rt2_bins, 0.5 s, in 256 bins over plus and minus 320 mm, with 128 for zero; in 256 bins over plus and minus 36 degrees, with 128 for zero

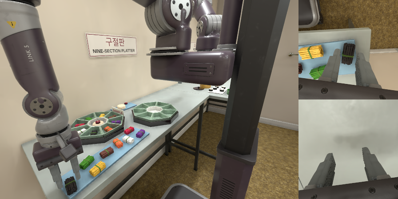R 301 -400 155, 0 -1 -100, -12 99 -1, 55. L 192 487 56, 0 0 -100, 24 97 0, 32. Base. Camera -167 553 372, 61 -72 -33, -77 -63 -4

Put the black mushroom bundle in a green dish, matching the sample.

0 128 128 128 128 128 128 106 128 128 117 128 128 134 169 128 128 128
